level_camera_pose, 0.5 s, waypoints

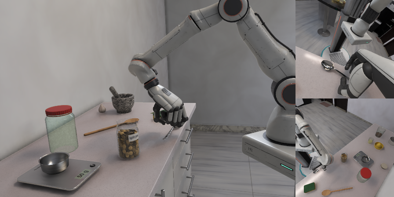R 66 398 1127, -9 98 16, 89 15 -43, 17, tips 24 40 155, 24 94 156, 9 61 105, -14 57 94, -30 55 85. Camera 430, -1 23 97, 100 6 0
R517599532491598516589515457017t500500500i500500500m500500500r500500500l500500500

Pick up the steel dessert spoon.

R517602532491598516589515457012t500503499i501494498m500500499r500501499l500500499
